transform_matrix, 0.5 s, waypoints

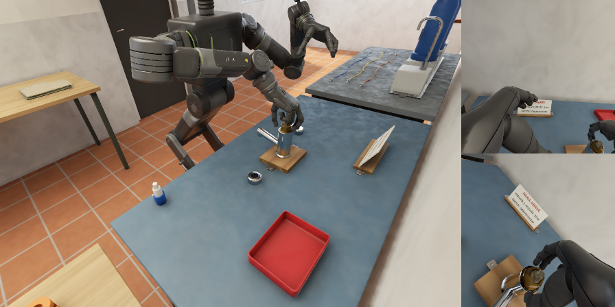R 451 -129 146, -1 0 -100, 97 26 0, 47, tips 15 16 124, 24 77 125, 7 77 125, -10 41 66, -21 39 59. L 421 125 322, 21 -71 -67, -98 -18 -11, 96, tips 15 12 123, 21 -106 124, 4 -106 125, -13 -107 122, -28 -104 102. Base. Camera 762 -755 546, -54 59 -60, 77 64 -7
right matrix: -0.259 0.966 -0.006 0.451 0.966 0.259 0.003 -0.129 0.004 -0.005 -1.000 0.146; gripper: 0.047; thumb: 0.015 0.016 0.124; index: 0.024 0.077 0.125; middle: 0.007 0.077 0.125; ring: -0.010 0.041 0.066; little: -0.021 0.039 0.059
left matrix: 0.044 -0.977 0.209 0.421 -0.678 -0.183 -0.712 0.125 0.734 -0.110 -0.670 0.322; gripper: 0.096; thumb: 0.015 0.012 0.123; index: 0.021 -0.106 0.124; middle: 0.004 -0.106 0.125; ring: -0.013 -0.107 0.122; little: -0.028 -0.104 0.102
base: 0.000 0.000 0.000

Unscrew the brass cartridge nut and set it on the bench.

right matrix: 0.733 0.680 -0.001 0.453 0.680 -0.733 0.005 -0.128 0.003 -0.005 -1.000 0.144; index: 0.024 0.078 0.125; middle: 0.006 0.078 0.125; little: -0.021 0.040 0.059
left matrix: 0.044 -0.977 0.210 0.421 -0.676 -0.184 -0.714 0.126 0.736 -0.111 -0.668 0.322
base: 0.000 0.001 0.000
